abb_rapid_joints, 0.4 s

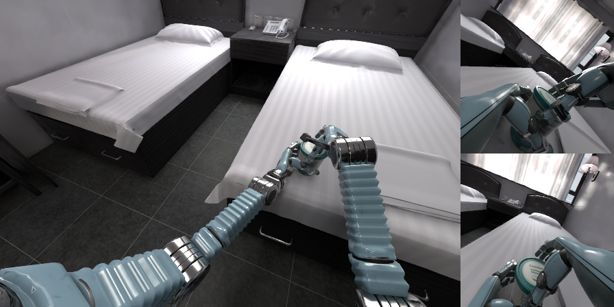R joints 61 12 -5 89 -1 -68 42, 798 -60 113, 13 31 -94, 98 -20 7, 108, tips 16 23 126, 25 155 127, 7 155 127, -11 156 122, -28 156 103. L joints 52 3 -9 66 20 -7 67, 797 -62 58, 31 -93 -21, -95 -32 0, 94, tips 16 -32 128, 25 -142 127, 6 -143 127, -11 -143 122, -28 -146 106. Torso joints 81. Camera 265 31 543, 65 27 -71, 38 -92 0
T_ROB_R: MoveAbsJ [61.1,12.1,-5.4,89.2,-0.9,-68.2,41.8], vmax, fine, tool0;
T_ROB_R: g_MoveTo 108.0;
T_ROB_R: Set_thumb [16.1,22.8,126.3];
T_ROB_R: Set_index [24.9,155.2,127.3];
T_ROB_R: Set_middle [6.5,155.1,127.3];
T_ROB_R: Set_ring [-11.4,155.9,122.4];
T_ROB_R: Set_little [-28.0,155.9,103.0];
T_ROB_L: MoveAbsJ [52.1,3.3,-8.6,65.5,20.0,-6.6,66.9], vmax, fine, tool0;
T_ROB_L: g_MoveTo 93.7;
T_ROB_L: Set_thumb [16.4,-32.4,127.8];
T_ROB_L: Set_index [24.7,-141.9,127.1];
T_ROB_L: Set_middle [6.4,-143.3,127.1];
T_ROB_L: Set_ring [-11.3,-143.4,122.3];
T_ROB_L: Set_little [-27.7,-146.5,106.5];
Set_torso [81.4];

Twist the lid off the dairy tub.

T_ROB_R: MoveAbsJ [60.4,11.9,-5.5,88.6,-1.3,-66.9,41.9], vmax, fine, tool0;
T_ROB_R: Set_middle [6.6,155.1,127.3];
T_ROB_R: Set_ring [-11.4,155.8,122.5];
T_ROB_L: MoveAbsJ [52.2,3.4,-8.7,65.2,20.1,-6.4,67.0], vmax, fine, tool0;
T_ROB_L: g_MoveTo 72.9;
T_ROB_L: Set_thumb [16.2,-34.3,126.3];
T_ROB_L: Set_index [24.7,-138.6,127.9];
T_ROB_L: Set_middle [6.3,-136.9,127.0];
T_ROB_L: Set_ring [-11.2,-134.4,122.2];
T_ROB_L: Set_little [-27.5,-137.4,106.4];
